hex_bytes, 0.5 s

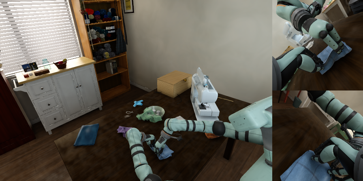R 79 803 645, -6 100 -5, -86 -8 -51, 0, tips 13 31 105, 17 43 105, 4 43 106. L 43 802 713, 16 98 9, -84 18 -50, 0, tips 13 -30 105, 19 -42 105, 4 -44 105. Base. Camera 845, -4 47 88, 100 8 0

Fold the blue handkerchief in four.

80A8FE8E77C67FD7F3FFF80080080080080080080080080080693B8A48528027FFFFF800800800800800800800800800800800800
